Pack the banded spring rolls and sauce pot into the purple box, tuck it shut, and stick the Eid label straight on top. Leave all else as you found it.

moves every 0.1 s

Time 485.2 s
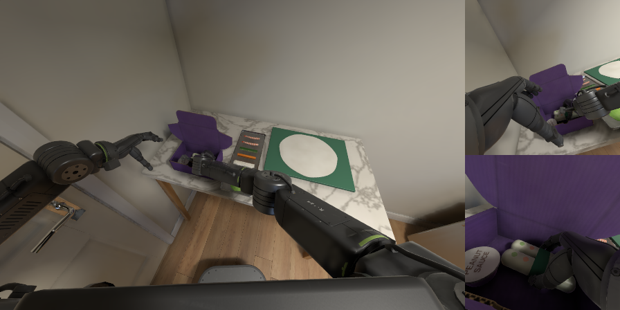C550 R466661371464590523541494591052t512510604i520574605m505575605r492535547l482535543e529596296 L442598331542588522489529405081t513510603i518411604m503410605r489410602l476412586e379582238 E498550

hold
R501501498
hold
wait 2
Rt501509499i499495500m500495499
Rt499500500i499500500m500499500
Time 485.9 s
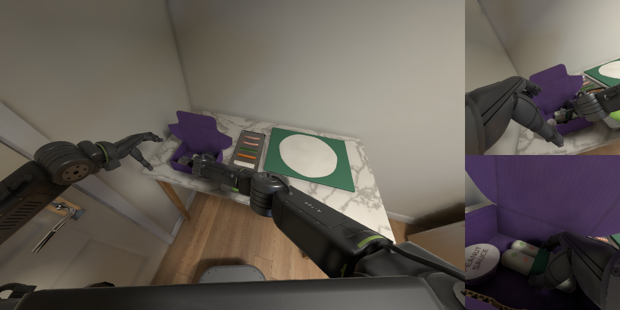C550 R466662371464591523541493591053t512509604i520575605m506575605r492535547l482535543e527597295 L442598331542588522489529405081t513510603i518411604m503410605r489410602l476412586e379582239 E498550

Rt500499500i500501500m500501500
Rt500499500i500502500m500502500
Rt500499500i500502500m500502500
Rt500498500i500503500m500503500
Rt500492500i500504500m500504500r500500503l500499503
Ri500502500m500502500r500499504
Rt501495500i500499500m500499500r500499508l501499505
Rt501499500r500499508l500500503
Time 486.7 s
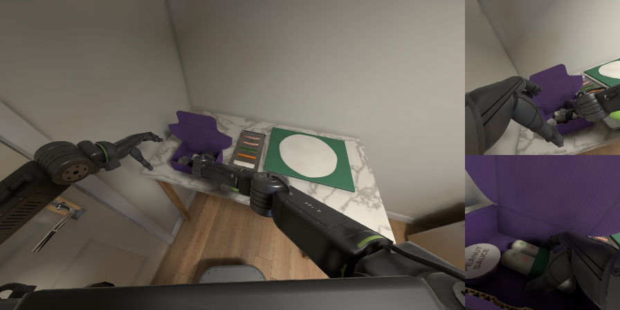C550 R466662371464591523541493591067t512500604i520580605m506580605r492534551l482534546e527597296 L442598331542588522489529405081t513510603i518411604m503410605r489410602l476412586e379582239 E498550

R502498499i500498500m500498500r500500507l500500502
R502494500r500500505l500500501
R502487500r500501504l500500501
R501478499r500500501
R501469497r500500498l501499502
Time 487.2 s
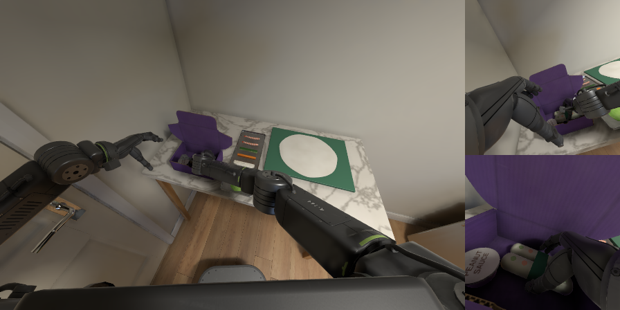C550 R466659371464591523541494591065t513500604i520578605m506578605r492534559l482534549e530596297 L442598331542588522489529405081t513510603i518411604m503410605r489410602l476412586e379582238 E498550

R503462495r500500497
R505455490r500500497e528487517
R509450485e533481520
R513449479e536480519
R518452474e536484515
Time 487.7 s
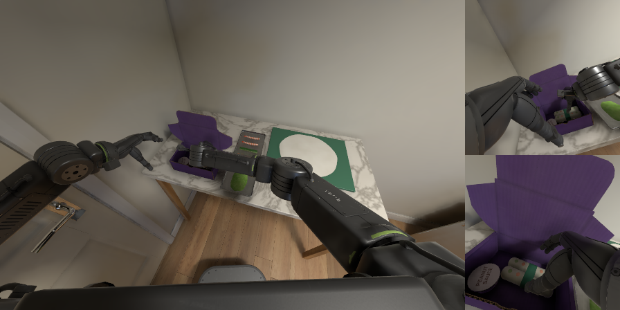C550 R468642367464590523541493591065t513500604i520578605m506578605r492534556l482533550e544591304 L442598331542588522489529405081t513510603i518411604m503410605r489410602l476412586e379582238 E498550

R518460474e532486511
R515471478e524484509
R510483486e514485507
R505492492
hold
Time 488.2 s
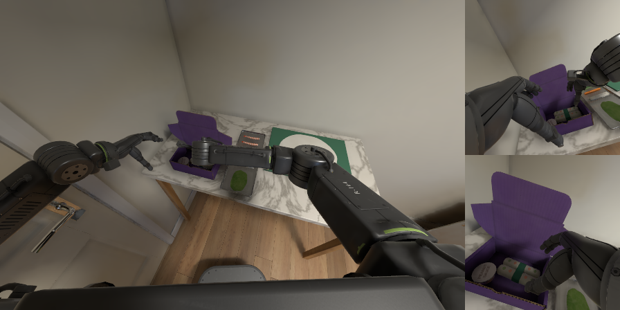C550 R474627359464590523541493591065t513500604i520578605m506578605r492534556l482533550e554585308 L441598331542588522489529405081t513510603i518411604m503410605r489410602l476412586e379582239 E498550

hold
hold
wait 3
R502499499
hold
hold
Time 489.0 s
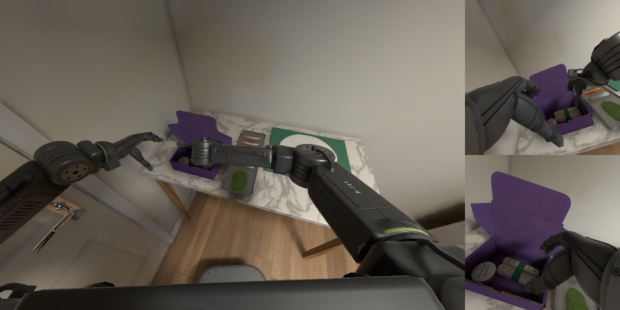C550 R474627358464591523541494591065t513500604i520578605m506578605r492534556l482533550e554585308 L441598331542588522489529405081t513510603i518411604m503410605r489410602l476412586e379582238 E498550

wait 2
Rt500499500i500502500r500500501
Rt500496500i499506500m499503500r500498510l500499503
Rt500492499i498509499m498508500r499508532l500500521
Rt500491499m498510500r497533545l497520538
Rt500493499i499506499m499508500r498555534l493549533
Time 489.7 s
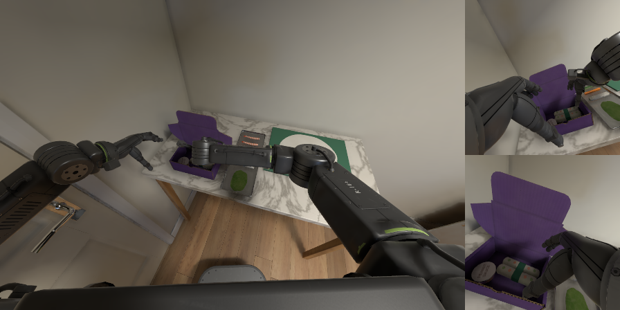C550 R474627358464591523541494591081t513492604i518587605m504587605r490550597l481540582e554585308 L441598331542588522489529405081t513510603i518411604m503410605r489410602l476412586e379582239 E498550

Rr499543515l494554514
Rr500523501l496535498
Rr500511498l500514495
Rt500502501i500497501m500497500r500501499l501493503 L502499500t500498501i500502501m500503500r500503500l500502501
R500500498501499500500t500508501i500491501m500492500r500493499l501493503 L504498505t500492501i500508501m500508500r500508500l500506503
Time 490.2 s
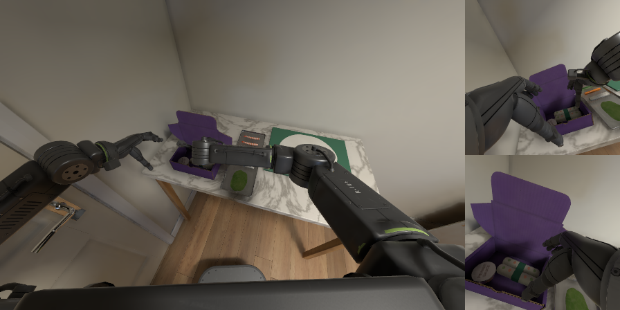C550 R474627358464591523541494591081t513490604i518588605m504587605r489586603l477582589e554585308 L442598331542588522489529405081t513509604i518412605m503412605r490412602l476414587e379582239 E498550

R499502497t500511501i500489501m500488500r500489499l500492504e498495502 L507496513501501501500t500489501i500512501m500512500r500512500l500508504
R497504495502497499500t500511501i500487500m500488500r500489500l500492502e496493503 L512494528502502502500t500488500i500512500m500512500r500512500
R496506493503497498500i500488500m500488500r500488500l500487501e495493503 L518491541502503503500t500488500i500511500m500512500r500512500l500506503
R494508491504496497500t500504499i500488500m500488500r500488500l500486501e493497501 L523489551503504503500t500488500i500511500m500512500r500512500l501509502
R493509490504496497500t500504498i500488500m500488500r500488500l500490500 L527487556503505503500t500486500i500512500m500512500r500512500l501514502
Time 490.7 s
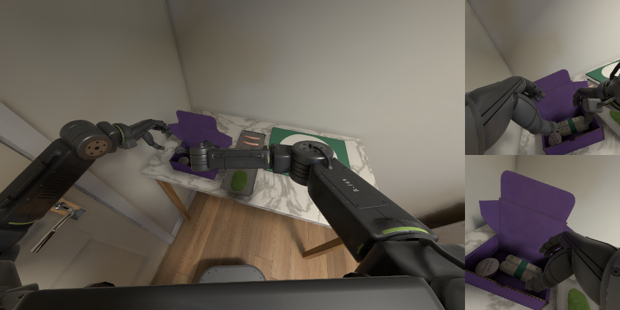C550 R472630356466591525537489592052t513504605i518568605m504568605r489567602l477565592e553583309 L448595347540589522484531406047t513491605i518432606m503431605r490431602l477426592e385589255 E498550

R493508490504495496500t500507499i500489500m500488500r500495500 L528486557503505503500t500488500i500512500m500512500r500512500
R493508489504495496500t500510500i500495500m500495500r500495500 L528486557503504504500t500490499i500504500m500502500r500505500l500507500
R493509489504496496500t500512500i500496500m500496500r500496500l500499500 L527487556504504504500t500501500i500502500m500501500l499500500
R493510490504496497500t500501500 L526489556503504504500t500499500i500502500m500503500r500502500l500503500
R494513492503497498500t500506499i500495499m500496499 L523495552500503504500t501488497i500509498m500506499l500504500
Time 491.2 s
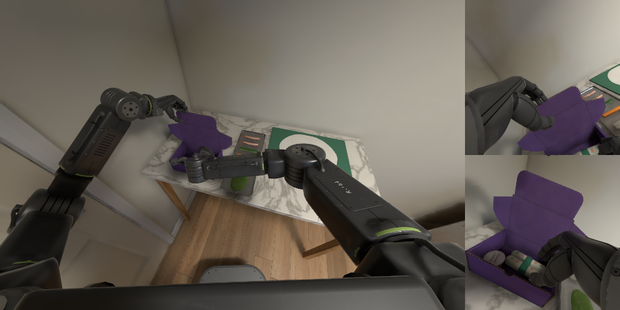C550 R468634352469591528530481594032t513514605i518559605m504559605r489559602l477561592e549584308 L459590373537590522475532409029t513482604i518440606m503439605r490440602l477436592e402592281 E498550

R496514494502497498500t500504500i500499500m500499500 L520500547496502504500t500499500i500502500m500502500l500501500
R498513496i500501500 L515504535495501503500t500493498i500504499m500503499l500502500
R500510497t500504500i500499500m499500500 L510506523495500503500t499505502i500497501m500500501
R501506497t500502500i500501500m500501500 L505504511t500503501
R501502498 L503502503m500499500
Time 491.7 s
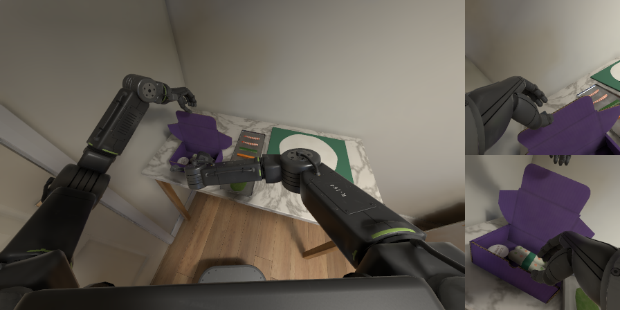C550 R467639351470591529528480594025t513520604i518557605m503558605r490559602l477561592e547587306 L463592385533593515472524407024t513479604i518442605m503442606r490441602l477439592e413586294 E498550

L502500499500500500500t500502500
hold
hold
R500504499 L501502499
R500509498 L500506499
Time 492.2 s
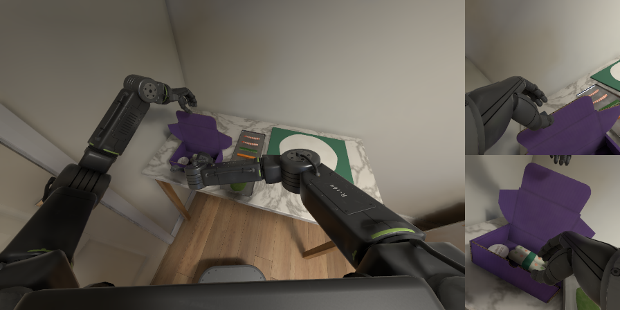C550 R467640351470591529528480594026t513520604i518558605m504559605r490559602l477561592e547587306 L464593385533593515472524407026t513480604i518442606m503441605r490441602l477439592e414587294 E498550

R499516497 L499511499
R499521497 L499515499
R499523498 L500518499
R500520499e495516490 L501518499
R501515499e497516490 L501513499
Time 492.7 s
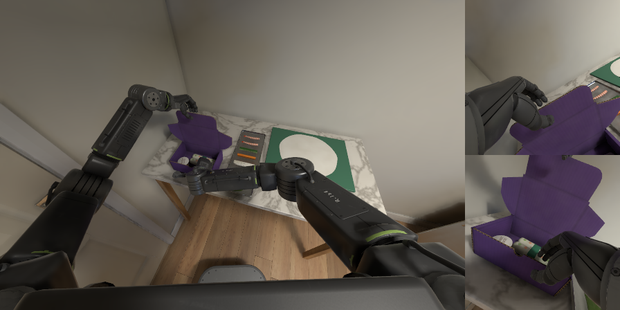C550 R466649350470591529528480594026t513520604i518558605m504559605r490559602l477561592e545593303 L463600385533593515472524407026t513480604i518442606m503441605r490441602l477439592e414590292 E498550

R502509498e498514492 L501509498
R502504499
hold
R501500499 L501499499
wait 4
L502498499
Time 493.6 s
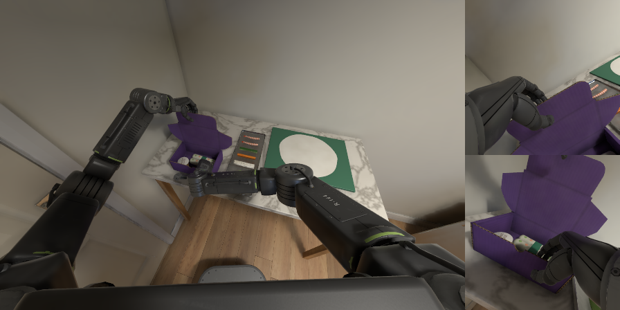C550 R466651350470591529528480594026t513520604i518558605m504559605r490559602l477561592e545596301 L463602385533593515472524407026t513480604i518442606m503441605r490441602l477439592e414591292 E498550

L503498498
hold
hold
hold
Rt500502500i500498500m500498500r500498500l500498500 L501499499t500498500i500503500m500502500r500502500l500501500
Rt500505500i500495500m500495500r500495500l500495500 Lt500495500i500506500m500504500r500505500l500504500
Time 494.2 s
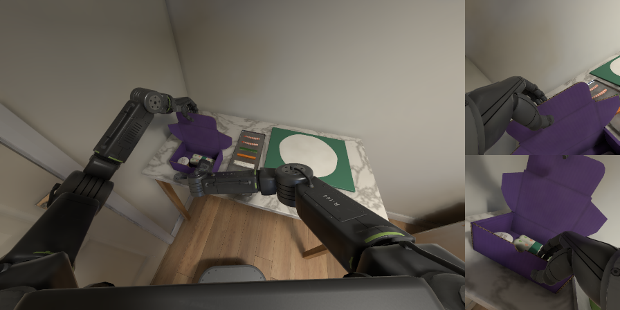C550 R466651350470591529528480594025t513521604i518558605m504559605r490558602l477561592e545596301 L464602385533593515472524407025t513480604i518442606m503442605r490441602l477439592e414591292 E498550

Rr500495500 Li500506500m500504500r500505500
Rt500504500i500495500m500495500r500495500l500495500 Lt500496500i500506500m500504500r500505500l500505500
Rt500504500i500495500m500495500r500495500l500494500 Lt500496500i500506500m500504500r500505500l500505500
Rt500504500i500495500m500495500r500495500l500494500 Lt500496500i500506499m500504500r500505500l500506500
Rt500504500i500495500m500495500r500495500l500494500 Lt500496500i500507499m500504500r500505500l500506500
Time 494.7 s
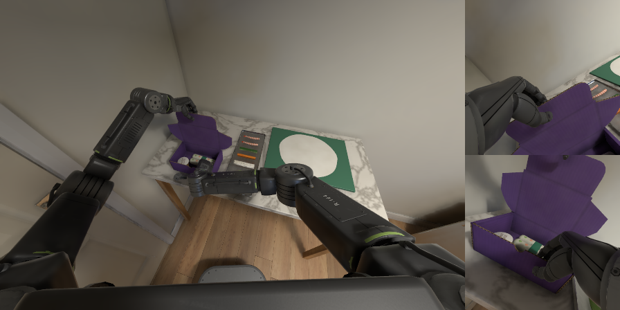C550 R466651350470591529528480594011t513527604i518550605m504551605r489550602l476552592e545596301 L464602385533593515472524407011t513473604i518452606m503448605r490449602l477447592e414591292 E498550

Rt500504500i500495500m500495500r500495500l501494500 Lt500496500i500506500m500504500r500505500l500506500
Rt499504500i500495500m500495500r500495500l501494500 Lt500496500m500504500r500505500l500506500
Rt499504500i500499500m500495500r500495500 Lt500496500i500504499m500505500r500506500l500506500
Rt500505500m500499499 Lt500499500i500503499m500505500
Rt500505500r500499499 L501499497502500500500t500501500m500505500
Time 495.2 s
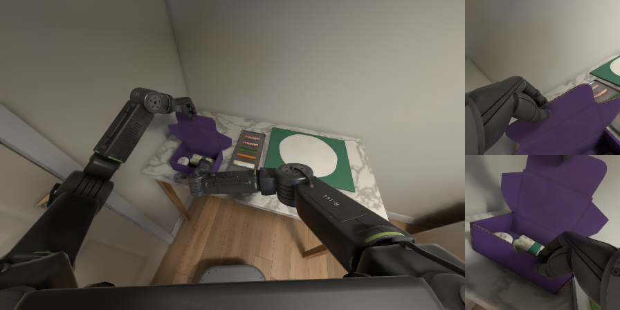C550 R466651350470591529528480594001t512532605i518547606m504545606r489544603l477545592e545596301 L464602385533593515472524407002t513470605i518456606m503455605r489457603l477455592e414591292 E498550

Rt501506498i499495499m500497499r500498499l500497500 L500500495505500499500t500493498i499505499m500500499l500504499
Rt501512495i499491497m500495498r501497499l500498499 L499501491510500497500t501486495i499508497m500500498r500502499
Rt502517492i499488495m500493497r501496498l501497499 L497502487514500496500t502479492i499511496m500502498r500503499l501503499
Ri499490496 L496504484517500495500m500502499
Rm500494498 L496505483519500494500i499509496
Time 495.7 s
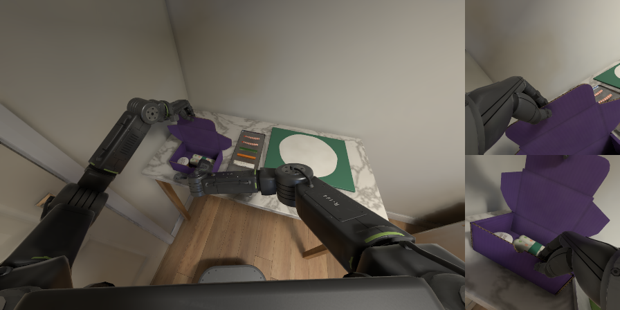C550 R466651350470591529527480594000t513534604i517545605m503544605r490543602l477544592e545596301 L463602382537588529474540412000t513469605i519458605m503457604r489459602l476458592e410596285 E498550

Rr500498499 L497507483521500494500t501481492
L497509483521500493500r501503499
L497512484521500493500
L498514485521500494500
L499516487520500494500t500483493i497512495m500502499r501504498
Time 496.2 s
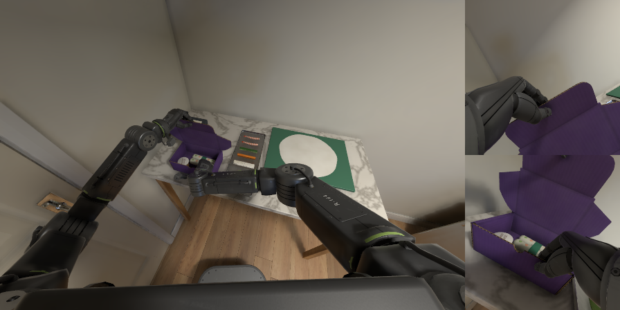C550 R466651351470591529527479594000t513534604i517545605m503544606r489544602l477544592e545596302 L461604376545571554478568430000t514467604i519456606m503456604r489458603l477456592e405605271 E498550

L499518489520500494500
L499521491520499493500
L499522492520499493500
L499522493520499493500
R501499500 L499521494520500493500
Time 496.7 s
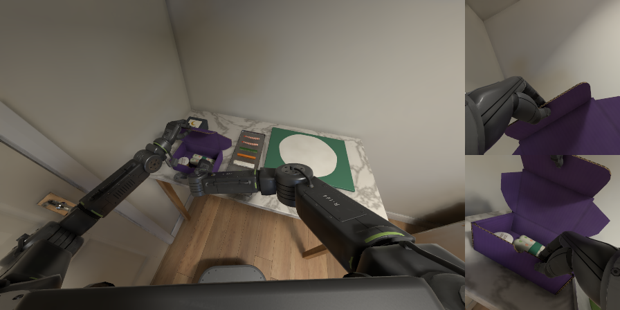C550 R466651351470591529527479594000t513534604i517544605m503544606r489544602l477543592e545596302 L460609373550546573486588455000t513467604i514457606m503456604r489457603l476457592e399604266 E498550

L499520494519500493500
L500518495518500494500t502483493i503511496l500501500
Rt501517492l500498499 L500515497514500495500
L501511498510500497500
L501507499505500498500i499509496
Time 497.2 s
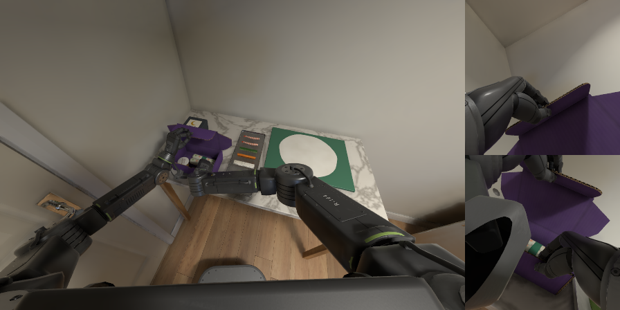C550 R466651351470591529527479594000t512533604i517544605m503543606r489543602l476543592e545596302 L459615371553523582493597478000t514468604i519457606m503456604r489456603l477457592e403606268 E498550

L502504499
hold
hold
L501502499t501486494i498508497m500502499r501505498
L501503498t500494498i499503499m500501500r500502499
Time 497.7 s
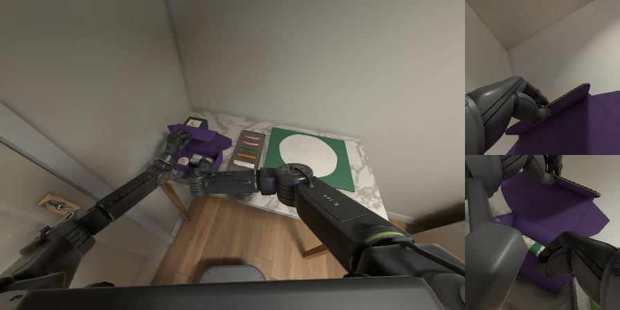C550 R466651351470591529527479594000t512533604i517544605m503543606r489543602l476543592e545596301 L459616371553519583494598481000t514468604i519457606m503456604r489456603l477457592e404607268 E498550

L501505498t500501500i501500500m500499500r500499500l500499500
L501506497t500501500i501499500r500499500
L501507498t500501500i500498500m500498500r500498500l500498500
L502509498t500502500i500498500m500498500r500498500l501498500
L502511499t500505500i500494499m500495500r500496499l500494500
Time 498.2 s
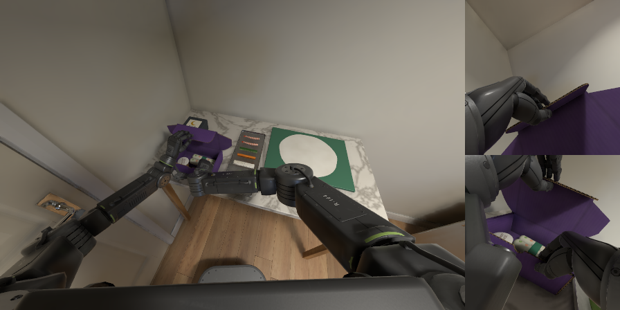C550 R466651351470591529527479594000t512533604i517544605m503543606r489543602l476543592e545596301 L459618370553519583494598481005t513471604i519453606m503452605r489452604l477454592e405607268 E498550

Rt501517493r500499500l502498500 L502512500t500510500i500486499m500488500r501484500l500479499
L502512501t500514500i498482497m500486499r501483498l501480499
L502512502t500510500i498482497m501484499r501487497l501489499
L502512502499500500500i497488497m501489499r501491496l500496499
L502512503i499499501m501494500l499500500
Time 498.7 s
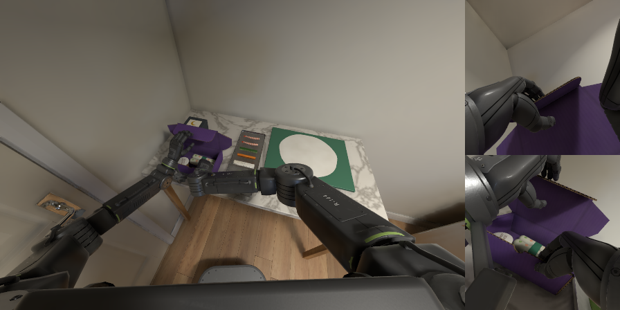C550 R466651351470591529527479594000t512533604i517544605m503543606r489544602l477543592e545596301 L459623371553520582494598480040t513484604i517431603m504431604r490431600l478434591e407608269 E498550

L503511503498500501500i500505502r500499499
L503511504m501501501r500499500
L503511504498500501500i501506501m500503501r500504501
L503510505498500500500i501506501m500506501r499506502l499502500
L503510506498500500500i501507501m499507501r499507502
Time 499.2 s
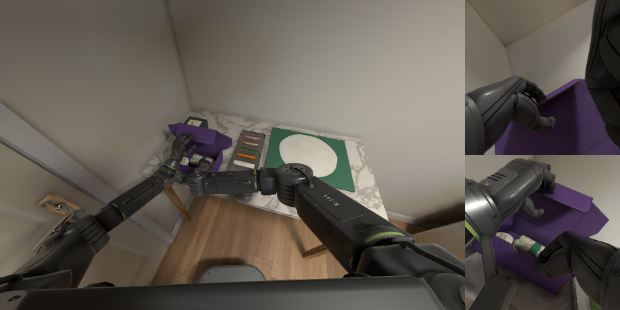C550 R466651351470591529527479594000t512533604i517544605m503543606r489544602l477543592e545596301 L460628373553522582494597478038t513484604i518436606m504431605r490432601l477436592e410609271 E498550

L503509507498500501500m499508500
L504509508498500501500i500502500m499508500r500506500l500499500
L504507509i499498499m500507499r500506500
L504507508498500500500m500506499
L503506507m500505499
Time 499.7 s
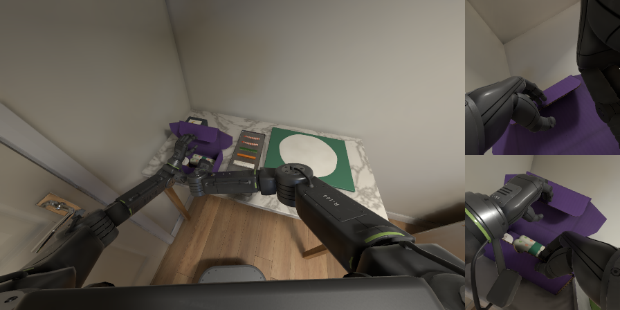C550 R466651351470591529527480594000t512533604i517544605m503543606r489544602l477543592e545596301 L461632376553523581493597476033t513484604i517438605m503438605r489437602l477435592e414610275 E498550

L503503504i500499500r500503500
L501500501499500501500
L500496495
L498493490m500500499
L497490486
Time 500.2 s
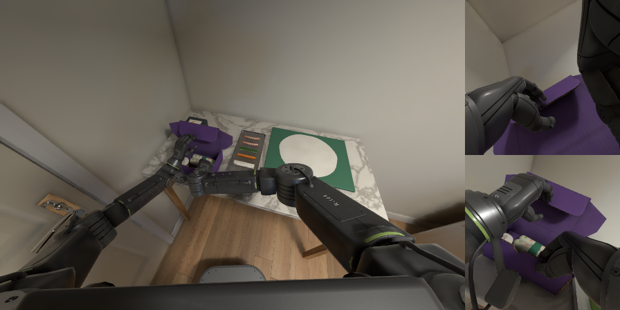C550 R466651351470591529527480594000t512533604i517544605m503543606r489544602l477543592e545596301 L461631375553525581492597475033t513484604i517437605m503440605r489438603l477435592e413610274 E498550

L497488485m500499500r500501499
Rt500517493i500492497r500498499l500497499 L497487484499501499500m500498501
L497487484499502499500m500498501r500500499
L496486483498503499500m500498500
L496485484497505500500m500499500
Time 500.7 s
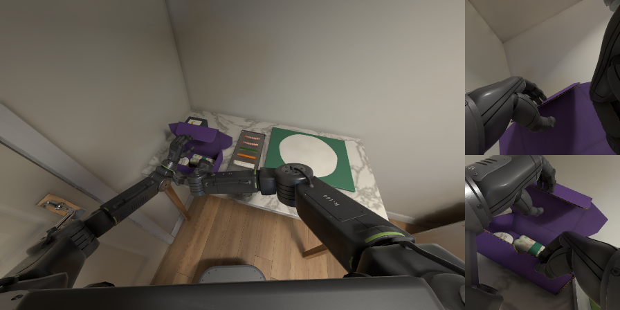C550 R466651351470591529527480594000t512533604i517544605m503543605r489543602l476542592e545596301 L459627369554526580493596474034t513484604i517437605m503437605r489438602l477435592e406608267 E498550

L495484483494506500500r501500500
L495484483492507500500e474478493
L495484483489509500500e473474494
Rl502497499 L495485483487510500500
L496488486488508500500r499500500
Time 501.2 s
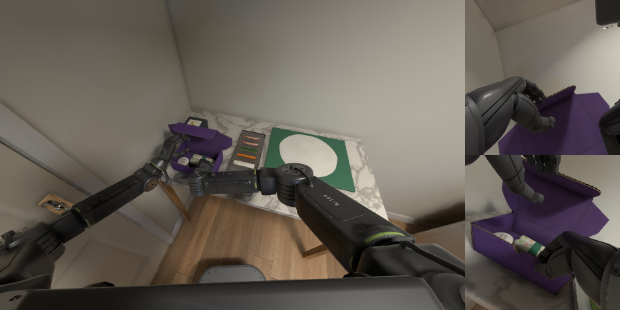C550 R466651351470591529527480594000t512533604i517544605m503543605r489543602l476542592e545596301 L457620362563536569489592462034t513484604i517437605m503437605r490438602l476435592e394599263 E498550

L497491489491506500500
L499495494495503500500r499499500
hold
hold
hold
Rt500509497i500496499m500498499r500499500l501499499 L500497499498501501500
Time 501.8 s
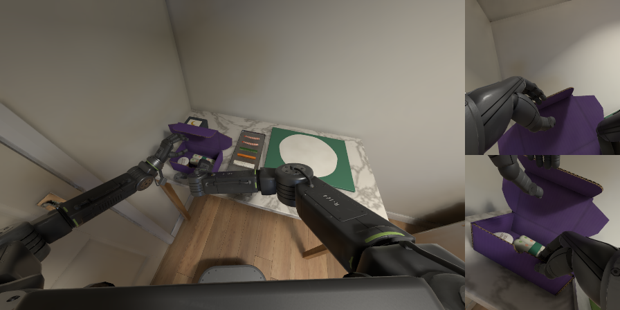C550 R466651351470591529527480594000t512533604i517544605m503543605r489543602l476542592e545596301 L456619359566542563487588455034t513484604i517437605m503437605r489437602l476435592e391595262 E498550

Rt500501500i500501500m500500501r500501500l500501500 L499496499495503501500
Rt500499500m500501500 L496493500490505502500
R501499499t500499500i500502500m500502500r500502500l500502500 L494492500485506503500
R501498499t500498499i500502499m500502499r500503500l500502500 L491489501482507504500
R501496499t500498500i500503500m500503500r500503500l500503500 L489489501481506505500
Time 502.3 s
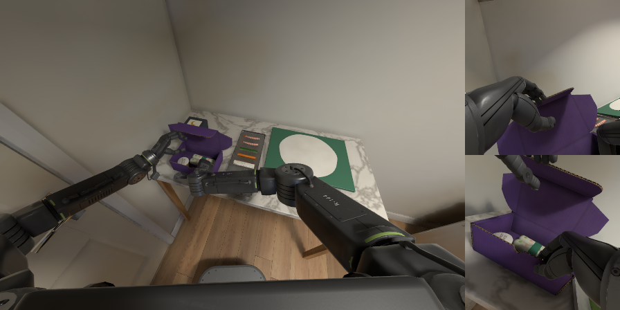C550 R466651351470591529528480594003t512530604i517546605m503545606r489545602l476544592e545596301 L454617359568553550481579442034t513484604i517437605m503437605r489437602l476435592e387586264 E498550

R501491499t500492500i500509500m500510500r500510500l500509500 L485488504481504507500
R501485499t500487500i500514500m500515500r500515500l500517500 L480488506482500510500
R502478499t501487500i500513500m500513500r501512500 L476487509483497512500
R504474499501500501500t501492500m500509500r501509500l500508500 L473488511484495514500
R512470499502499503500l501506499 L473489515486493515500
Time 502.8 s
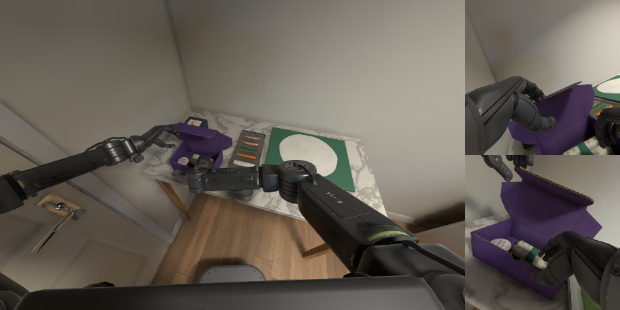C550 R467646350470591529528480594030t512518604i517560605m503560606r489559602l476560592e547594303 L446613362561572534471560425034t513484604i517437605m503437605r489437602l476435592e383566269 E498550

R521466499503498505500e531488509 L474490518487493516500
R536463500504496508500r500501500e550485509 L477491522490492516500
R546461500505495511500l500501500e562484505 L478493525491493516500
R552460502506494512500e569484499 L481495526493493515500
R551460506506495512500e566483494 L483495528493493515500
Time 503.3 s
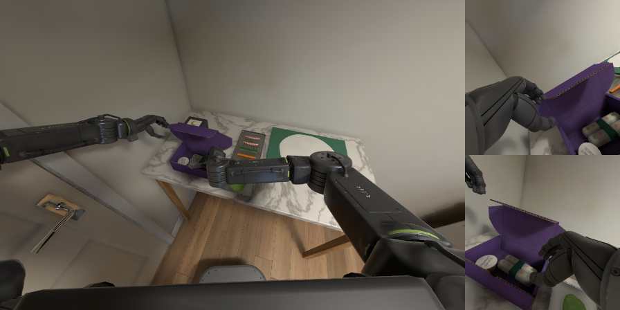C550 R481628351457584533525477594034t513516604i517562605m503563606r490563602l477565592e569588305 L433611372538589524469537413034t513484604i517437605m503437605r489437602l476435592e388546279 E498550

R544464517504496509500e552482493 L489497531494494512500
R536469531503499506500e536480496 L495499535495495509500
R528475544501501504500e519479501 L502503537496496506500
R522480550500503502500 L507505537496497503500
R516485543 L509505530497498502500
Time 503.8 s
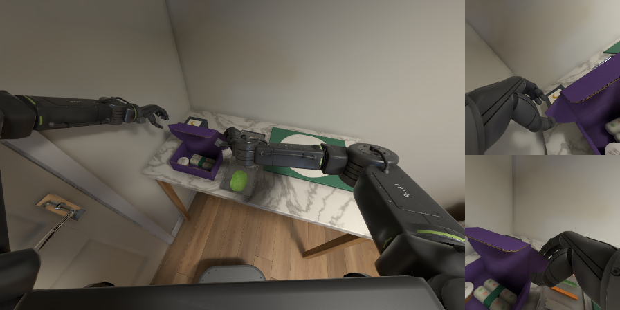C550 R496615365449579535526475593034t513516604i517562605m503563606r490563602l477565592e584579304 L429611388524595519471526408034t513484604i517437605m503437605r489437602l476435592e403540293 E498550

R511489530500502500500 L509504521
R506493515 L506502510
hold
hold
hold
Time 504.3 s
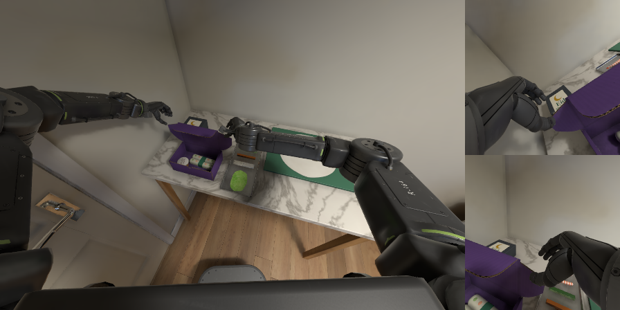C550 R499612373449579536528476593034t513516604i517562605m503563606r490563602l477565592e584577305 L431612393523595518472525407034t513484604i517437605m503437605r489437602l476435592e409542298 E498550

hold
hold
hold
Re498505499
Re498516495
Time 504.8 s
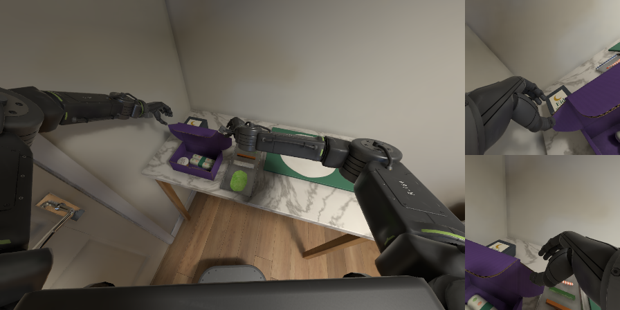C550 R499612373450579536528476593034t513516604i517562605m503563606r490563602l477565592e584578305 L431612393524595518472525407034t513484604i517437605m503437605r489437602l476435592e409542298 E498550

Re496527491
Re494533489
Re493532488
hold
hold
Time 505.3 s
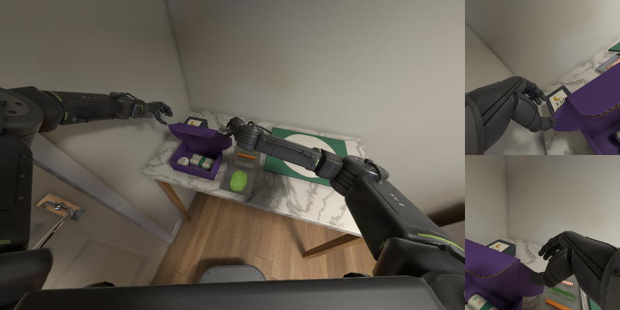C550 R499612373450579535527476593034t513516604i517562605m503563606r490563602l477565592e582589301 L431612393524595518472525407034t513484604i517437605m503437605r489437602l476435592e409542298 E498550

hold
hold
R501505500 L502504500
R501511501500501500500 L503511501e502515503
R500520501 L504520502e503524506
